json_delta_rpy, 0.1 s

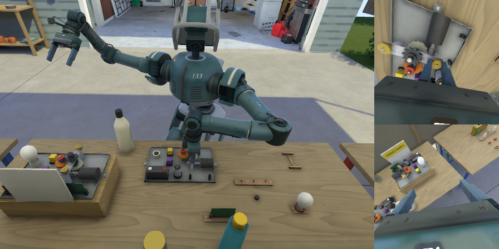R 426 -467 408, 72 7 -69, 10 -100 0, 110. L 367 177 81, 0 1 -100, 82 58 1, 22. Base. Camera 917 448 743, -69 -38 -61, -49 87 2

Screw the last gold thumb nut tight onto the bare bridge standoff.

{"left": {"position": {"x": -0.2, "y": -0.4, "z": 0.5}, "rotation": {"roll": 0.0, "pitch": 0.0, "yaw": -0.1}, "grip": 0.34}}
